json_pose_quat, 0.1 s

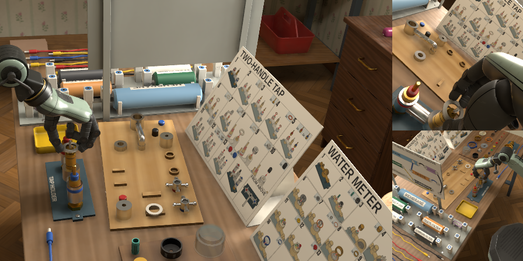R 458 139 136, 0 0 -100, 95 32 0, 31, tips 20 29 149, 31 80 150, 8 79 149, -13 51 69. Base. Camera 620 -978 929, 10 83 -55, 99 -6 9
{"arm": {"position": [0.458, 0.139, 0.136], "rotation": [0.000, 0.582, 0.814, -0.001], "gripper": 0.031, "thumb": [0.020, 0.029, 0.149], "index": [0.031, 0.080, 0.150], "middle": [0.008, 0.079, 0.149], "ring": [-0.013, 0.051, 0.069]}, "base": [0.000, 0.000, 0.000]}

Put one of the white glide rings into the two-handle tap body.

{"arm": {"position": [0.457, 0.140, 0.132], "gripper": 0.016, "thumb": [0.021, 0.036, 0.148], "index": [0.030, 0.077, 0.150], "middle": [0.008, 0.076, 0.148]}}
